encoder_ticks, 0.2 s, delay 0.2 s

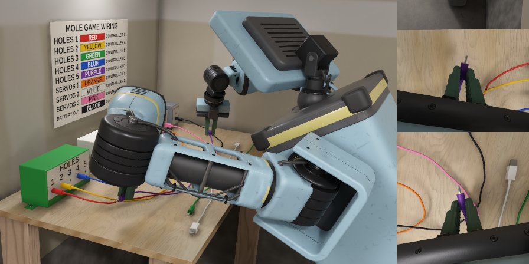R joints 150 48 -112 102 91 -89 108, 556 -315 70, 16 -23 -96, -84 -54 -1, 12. L joints 144 44 -101 112 -84 103 -30, 482 254 70, 3 29 -95, 100 -9 1, 11. Torso joints 314. Base. Camera -74 968 506, 45 -85 -30, -87 -48 6
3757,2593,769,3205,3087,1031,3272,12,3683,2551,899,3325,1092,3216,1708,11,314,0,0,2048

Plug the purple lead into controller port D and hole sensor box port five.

3734,2494,797,3087,3103,1078,3092,0,3680,2487,904,3193,1045,3180,1442,0,315,0,0,2048
